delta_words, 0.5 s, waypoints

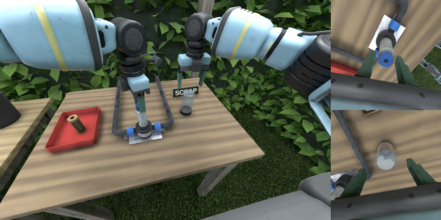R 107 282 454, 1 100 0, 99 -1 15, 85. L -90 280 318, 0 100 -1, 48 0 -88, 42. Base. Camera 452, 0 69 72, 100 0 0

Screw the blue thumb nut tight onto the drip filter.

R right 0 L up 1 cw 1 close 42 B500500500
